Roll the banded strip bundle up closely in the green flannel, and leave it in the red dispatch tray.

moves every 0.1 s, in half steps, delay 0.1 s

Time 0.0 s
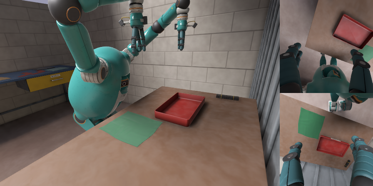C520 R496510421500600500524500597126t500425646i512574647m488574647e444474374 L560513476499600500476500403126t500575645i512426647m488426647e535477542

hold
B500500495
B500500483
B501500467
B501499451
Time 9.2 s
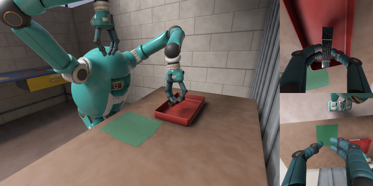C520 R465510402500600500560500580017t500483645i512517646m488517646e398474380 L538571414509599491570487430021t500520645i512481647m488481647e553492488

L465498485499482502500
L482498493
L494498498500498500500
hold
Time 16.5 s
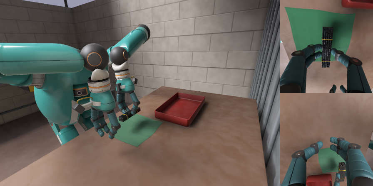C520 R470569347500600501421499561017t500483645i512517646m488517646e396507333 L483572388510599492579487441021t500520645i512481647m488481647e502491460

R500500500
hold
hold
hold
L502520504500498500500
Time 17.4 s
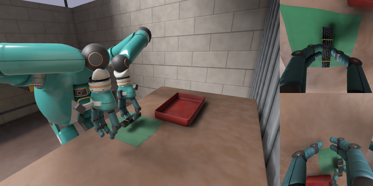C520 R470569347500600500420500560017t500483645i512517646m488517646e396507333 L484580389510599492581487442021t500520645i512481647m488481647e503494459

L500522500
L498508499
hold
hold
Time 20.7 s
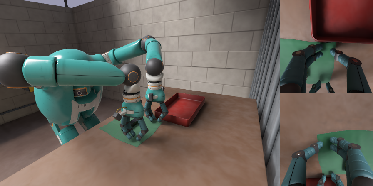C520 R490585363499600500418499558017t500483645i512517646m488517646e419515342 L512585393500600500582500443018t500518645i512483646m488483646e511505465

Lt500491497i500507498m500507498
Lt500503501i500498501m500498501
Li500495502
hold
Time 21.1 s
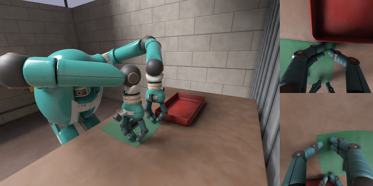C520 R490586363500600500418499558017t500483645i512517646m488517646e419515342 L512585393500600500582500443010t500514644i512487646m488487646e511505464

L500502500
R500502500 L500504500
R500504500 L500504500
R500506500 L500506500
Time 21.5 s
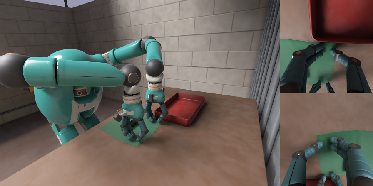C520 R490586363500600500418499558017t500483645i512517646m488517646e419515342 L512586393500600500582500443017t500518645i512483647m488484647e511505464

R500506500 L500506500
R500506500 L500506500
R500506500 L500506500
R500506500 L500506500
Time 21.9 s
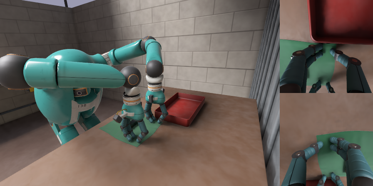C520 R490587363500600500418499558017t500483645i512517646m488517646e419516342 L512587393500600500582500443017t500518645i512483647m488484647e511506464

R500508500500498500500 Lm500499500
hold
Rt500499501
hold
Rt500498501i500500501 Lt500500501
Rt500503501i500497501m500497501 Lt500497500i500503500m500503500
R497506503t500504500i500496500m500496500 L499506502t500495500i500504500m500504500
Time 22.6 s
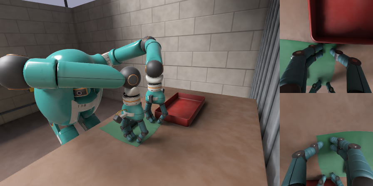C520 R490587363500600500418500557017t500483645i512517646m488517646e419516341 L512587393500600500582500443017t500518645i512484646m488484646e511506464

Rt500505500i500495500m500495500 L496506502t500495500i500504500
R495506503t500505500i500495500m500494500 L497506503t500496500i500504500m500504500
R493506502t500504500i500495500 L497506503t500496500i500504500m500504500
R493506502t500504500i500495500m500495500 L496506505t500496500i500504500m500504500
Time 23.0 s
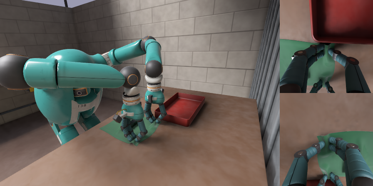C520 R489587364500600500418500557008t500488645i512512647m488512647e418516341 L511587393500600500582500443008t500513645i512488646m488487646e511506464

Rt500504500i500495500m500495500 L496506505t500496500i500504500m500504500
R496506502t500504500i500495500m500495500 L497506503t500496500i500504500m500504500
R496506502t500504500i500495500m500494500 L497506503t500496500i500504500m500504500
R497506500t500504500i500495500m500494500 L497506503t500496500i500504500m500504500
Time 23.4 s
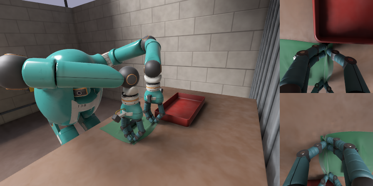C520 R488587364500600500418500557000t500492645i512507647m488507647e418516341 L510587394500600500582500442000t500508645i512492646m488492646e512505465

R497506500t500499500i500495500m500494500 Lt500496500i500504500m500504500
Rt500504498i500496498m500496498 Lt500501500i500505500m500505500
Rt500511495i500492496m500491496 Lm500506500
Rt500517492i500488494m500488494 Lt500498499i500501499m500502499
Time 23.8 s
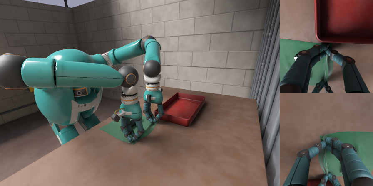C520 R488587365500600500418500557000t500491646i512504647m488504648e417515341 L510586394501600500582500443000t500507646i512494647m488494647e512505465

Rt500517492i500487494m500487494 Lt500491497i500504498m500504498
Lt500486494i500508496m500508495
Lt500483492i500512494m500512494
R498504499 L499504502502500501500
R493488502499502502500 L495488506
R485470508 L487468512
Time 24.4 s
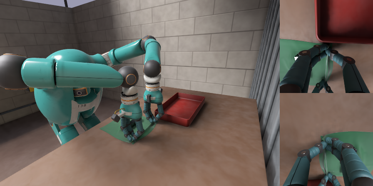C520 R488587365500600500418500557000t500493645i512504647m488504647e417515341 L510587394500600500582500443000t500506645i512495647m488495647e512505465

R476454519 L474454520
R465452525 L462454525
R454466531 L453466533499502502500
R450482536 L446480538
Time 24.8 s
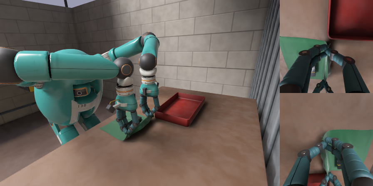C520 R483579368500600500418500558000t500494645i512504647m488503647e414511340 L505579398500600500582500443000t500506645i512495647m488495647e511499469

R449500537 L446498538
R451514534 L450514533
R461526527 L459526528e499494504
R473534519 L470534519e500498500
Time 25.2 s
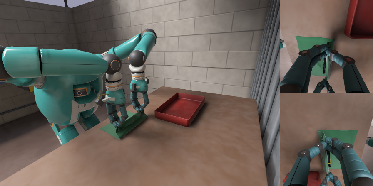C520 R472578376500600500418500558000t500494645i512504647m488503647e408508337 L493577406500600500581500442000t500506645i512495647m488495647e512495475

R485536511 L482536511
R493532505 L492534506
R499520502 L499520502
hold
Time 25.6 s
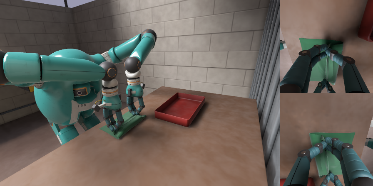C520 R468585379500600500418500558000t500494645i512504647m488504647e408511336 L489584409499600500581500442000t500506645i512495647m488495647e512496474

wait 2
Rt500513494i500490495m500490495 Lt500489494i500508496m500509496
R497502500t500502497i500500497m500500497 L499500502t500503498i500495499m500495499
R496500502t500490499i500512499m500512499 Lt500520500i500480500m500480500
Rt500485501i500515500m500516500 L497500503t500525501i500475501m500479500
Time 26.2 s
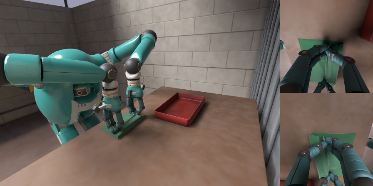C520 R468586379500600500418500558000t500494645i512505647m488504647e408511336 L489585409499600500581501442000t500507645i512494646m488494646e512497474

R499498502t500484502i500515501m500516501 Lt500523501i500478500m500479500
R499496502t500492501i500508501m500509501 L497496500t500511500i500488500m500488500
R494480500m500503500 L496478502
R491462498e483474498 L494462500502500501500i500499500
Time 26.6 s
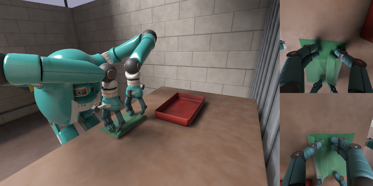C520 R467585379499600500418499558024t500479646i512520647m488520647e407511336 L488585409499600500581501442043t500531645i512470646m488472646e512497474

R486452488 L493458486506500505500
R483450474 L492466469509500511500
R475454446500500500500 L492484445514500520500
R468456421 L491500428517498526500
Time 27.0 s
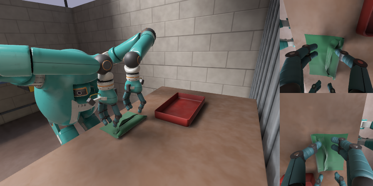C520 R464576376500600500418500558025t500478646i512520647m488520647e402506335 L487577407495600504581506442045t500532645i512469646m488469646e511495472

R464456407 L491508426520498526500
R462456406 L493512435517500523500
R464456410500500500500e433486492 L498518456511500515500
R466460414 L506524478
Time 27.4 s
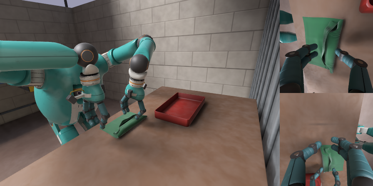C520 R457567358500600500418500558025t500478646i512520647m488520647e387504331 L484578392477596517578529445045t500532645i512469646m488469646e506505455

R473468434 L507518492
R482480457 L503510497
R493488478 L501502498
R498496490
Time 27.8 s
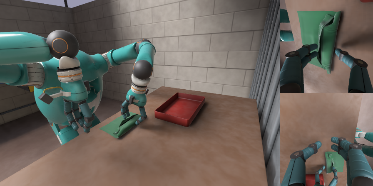C520 R452560344500600500418500558025t500478646i512520647m488520647e377503330 L485581389475595519578531445045t500532645i512469646m488469646e504509451

R500500497
hold
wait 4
R502500501
hold
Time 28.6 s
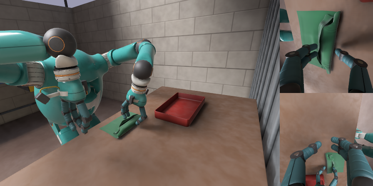C520 R451559342500600500419500558025t500478646i512520647m488520647e377503330 L485581389475595519578531445045t500532645i512469646m488469646e504509451

hold
hold
L497506500499502502500t500495500i500505500m500505500
L496510502499504502500
L496512502497504500500t500495500i500505500m500505500
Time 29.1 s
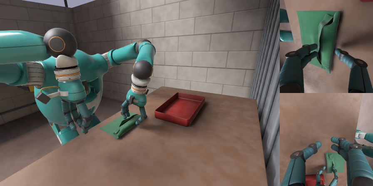C520 R451559342500600500419500558025t500478646i512520647m488520647e377503330 L485582389475595518577531445044t500531645i512470647m488470647e504510451

L497510500498504499500t500495500i500505500m500505500
Lt500495500i500505500m500505500
L500504500t500495500i500505500m500505500
L500504500t500495500i500505500m500505500
